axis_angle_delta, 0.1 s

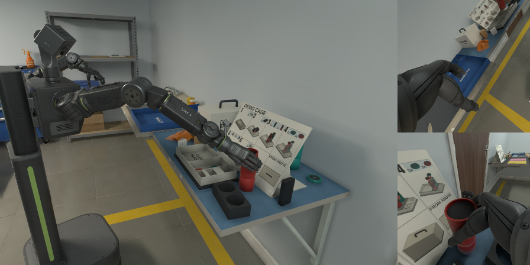R 543 -752 928, 72 -2 -69, -1 -100 2, 80, tips 12 -7 104, 18 86 105, 4 86 105, -10 86 102, -23 83 88. L 342 329 1068, 14 -11 -98, -75 64 -18, 71, tips 13 3 104, 20 -81 106, 5 -81 106, -9 -34 56, -18 -33 50. Base. Camera -160 -1262 1357, 61 71 -36, 77 -64 3

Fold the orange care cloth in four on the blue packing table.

right position: -0.1 0.0 1.8; gripper: 8.1; thumb: 0.0 0.0 0.0; index: 0.0 0.0 -0.1; middle: 0.0 0.0 -0.1; ring: 0.0 0.0 0.0; little: 0.0 0.1 0.0
left position: 0.0 0.0 0.0; rotation: 0.73 0.68 -0.02 0.1; gripper: 7.1; thumb: 0.0 0.1 0.0; index: 0.0 0.0 0.0; middle: 0.0 0.0 0.0; ring: 0.0 -0.1 -0.1; little: 0.1 0.0 -0.1
base: 0.0 0.0 0.0
